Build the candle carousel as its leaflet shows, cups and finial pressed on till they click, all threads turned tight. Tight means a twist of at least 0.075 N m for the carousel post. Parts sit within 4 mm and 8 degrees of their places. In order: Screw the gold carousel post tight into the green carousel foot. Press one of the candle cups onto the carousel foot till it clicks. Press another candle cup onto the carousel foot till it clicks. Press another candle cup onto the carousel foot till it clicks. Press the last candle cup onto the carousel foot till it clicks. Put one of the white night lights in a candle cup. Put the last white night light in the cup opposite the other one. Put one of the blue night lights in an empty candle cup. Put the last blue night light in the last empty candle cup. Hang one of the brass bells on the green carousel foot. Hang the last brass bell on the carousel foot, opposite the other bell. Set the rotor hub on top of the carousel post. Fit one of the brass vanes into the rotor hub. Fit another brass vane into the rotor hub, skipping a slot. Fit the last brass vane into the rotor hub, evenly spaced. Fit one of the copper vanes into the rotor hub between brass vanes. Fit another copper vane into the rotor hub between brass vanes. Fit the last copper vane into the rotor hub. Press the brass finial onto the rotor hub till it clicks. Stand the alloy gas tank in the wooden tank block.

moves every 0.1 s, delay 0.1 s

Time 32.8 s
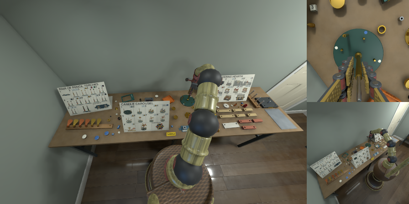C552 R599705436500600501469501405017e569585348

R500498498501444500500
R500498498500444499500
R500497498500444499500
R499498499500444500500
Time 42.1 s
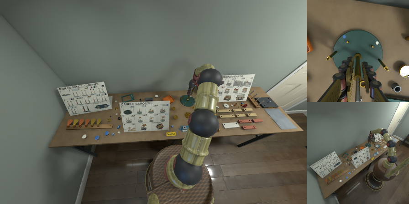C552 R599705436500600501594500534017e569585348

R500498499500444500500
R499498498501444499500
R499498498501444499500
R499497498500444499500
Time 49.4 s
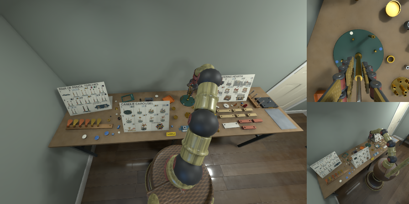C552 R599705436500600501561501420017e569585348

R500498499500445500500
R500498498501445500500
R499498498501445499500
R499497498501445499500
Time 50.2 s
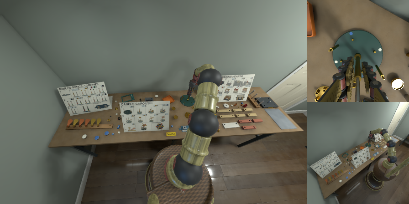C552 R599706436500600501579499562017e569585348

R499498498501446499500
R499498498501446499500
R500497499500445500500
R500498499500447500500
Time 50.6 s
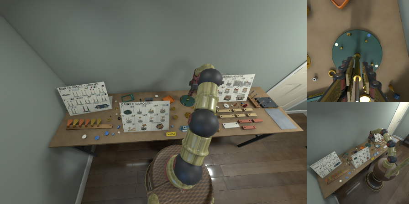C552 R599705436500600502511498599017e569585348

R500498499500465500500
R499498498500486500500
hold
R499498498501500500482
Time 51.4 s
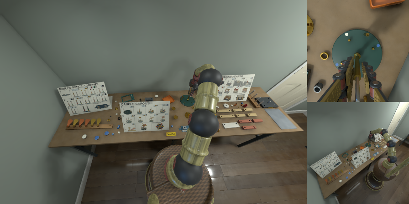C552 R599705436499600502461498592017e569585348

hold
hold
hold
hold
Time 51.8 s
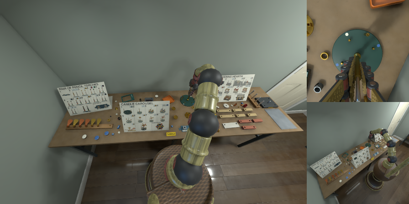C552 R599706436499600501461499592010e569585348

hold
R499498499500503500500
R499498499500520500500
R499498499500541500500
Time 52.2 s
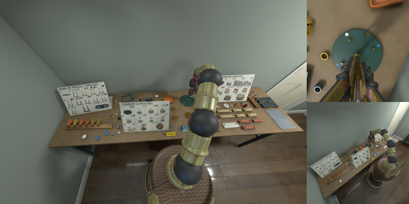C552 R599706436499600501462499593009e569585348

R499498499500553500500
R499498499500556500500
R499498499500556501500
R499498499500556501500
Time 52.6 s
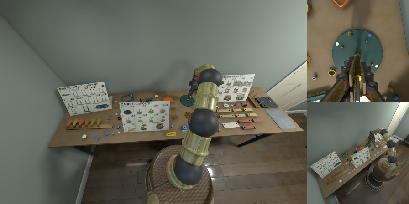C552 R599706436500600501529499596009e569585348

R499498499500556501500
R498498499500556500500
R498498499500556501500
R498498499500556501500
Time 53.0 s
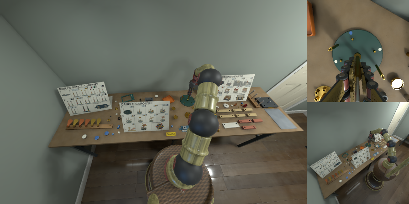C552 R599706436500600501589499545009e569585348

R498498500500556501500
R498498500500556501500
R498498500501556501500
R498498500501556501500
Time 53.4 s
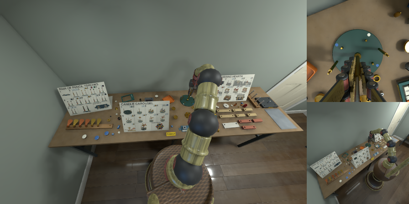C552 R599706436500600501594500467009e568585349

R498498500501556501500
R498498501501556501500
R498498501500556501500
R499498501501556501500
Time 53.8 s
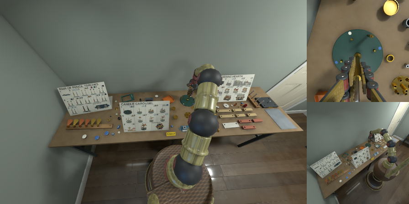C552 R599706436500600501541501409009e569585349

R499498501501556501500
R499498501501554500500
R499498501501546500500
R499498501501536500500
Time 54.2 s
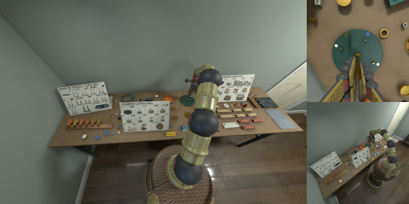C552 R599706436500600500463500407009e569585349

R499498501501531500500
R499498501501528500500
R500498501501519501500
hold
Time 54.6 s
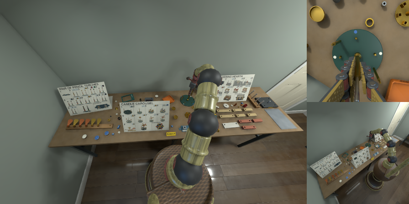C552 R599706436500600501425501434009e569585349

Re499508500
hold
hold
R499498499500500500500
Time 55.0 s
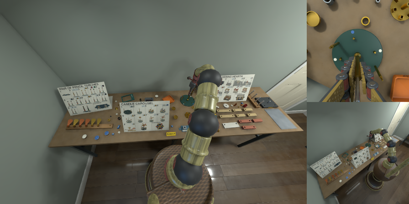C552 R599706436499600501420500440009e569586349

hold
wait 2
R499498498
hold
hold
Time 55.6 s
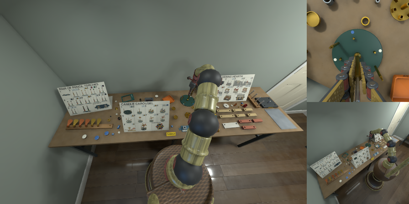C552 R599706436499600501420500440009e569586348

hold
hold
R499498498500500500515
hold
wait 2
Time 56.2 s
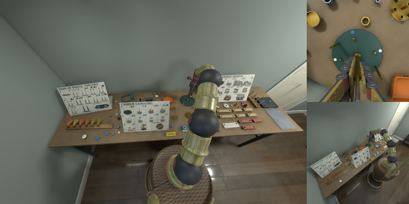C552 R599706435499600501420500440011e569585348

hold
hold
R500493500
R500485501501500500500
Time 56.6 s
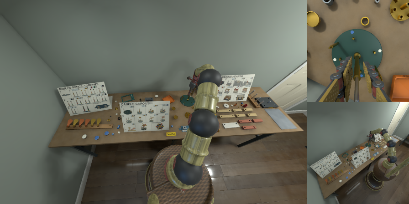C552 R599706435499600500420500440024e569585348

R500470501
R500456499
R499443499
R498437497
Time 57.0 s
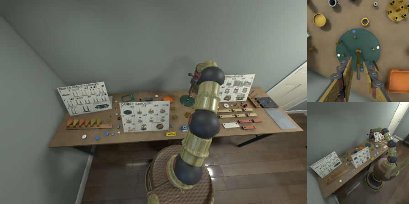C552 R599693436499600502420501440024e568580345

R492445493499494500536
R482463486499485500500
R471487478499475500500
R464505473500468500500
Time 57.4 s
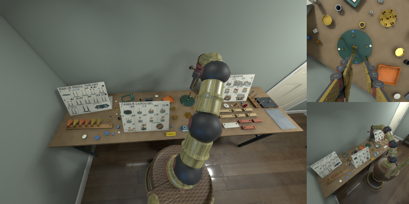C552 R594674433500600501429501429024e564569339

R460516469499464500500
R459520467499463500500
R460522468499463500500
R461523469499464500500
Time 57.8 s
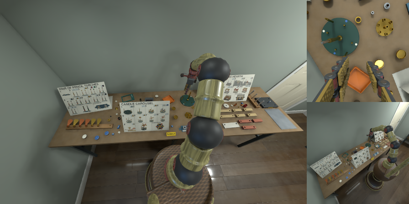C552 R578681421500600501474501403043e557562331

R465527472499467500500
R470533476500471501500
R478539482500479501500
R487542489
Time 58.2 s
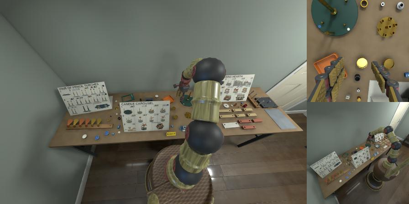C552 R565694411500600500520500402060e551560329

R493538494500498500500
R497530497
R499520498
R500513498
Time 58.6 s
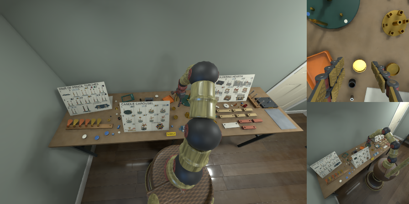C552 R562710408500600500524500403060e550567333

R500507498
R499504499
hold
R499500499
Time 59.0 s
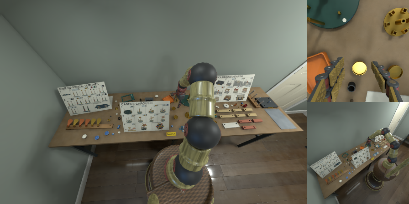C552 R562714408500600500524500403060e551569336

hold
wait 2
R495501497
R490505494
R485511492
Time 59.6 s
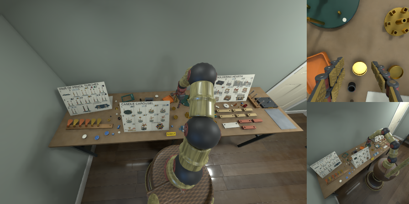C552 R562714408500600500524500403060e550570336

R484514492
R488514494
R495512497
R499508498
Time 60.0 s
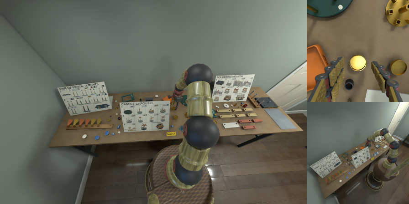C552 R556720406500600500524500403060e548572337

R500504498
hold
hold
R499498499
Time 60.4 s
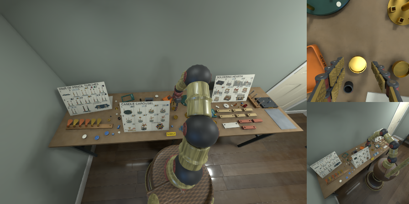C552 R556723406500600500524500403060e548573338

hold
R499499499
R499503499
R499507499
R499510499
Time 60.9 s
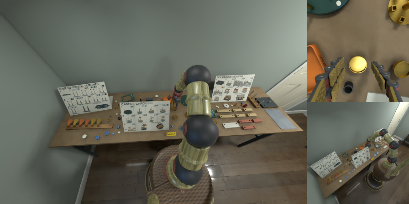C552 R556724406500600500524500403060e548574339

R499509500500500500500
R499506499
R500502499500500500460
R500500498500500500460
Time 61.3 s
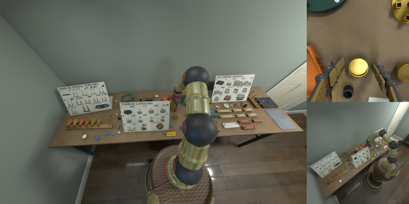C552 R556728406500600500524500403060e548577341

R500499498500500500460
hold
R499498499500500500460
R499498499500500500460
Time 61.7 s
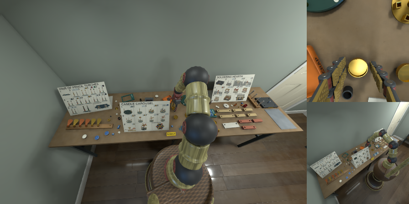C552 R556728406500600500524500403049e548577341

R500498499500500500460
R500498499500500500490
R500498499500500500490
R499498499501500500490
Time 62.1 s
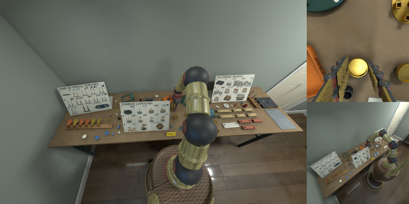C552 R556728406500600499524499403040e548577341

R499497499
R499490498500500500500
R500479499
R500463500
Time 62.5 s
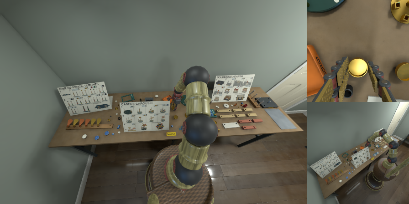C552 R556726406500600500524500403040e548576340

R502452499
R513448499
R528452498
R546467498499501500500
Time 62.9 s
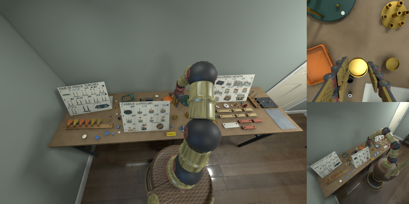C552 R560708406500600500524500403040e549566333

R558483498499502500500
R564493498499503500500
R564493499
R563493498501502499500
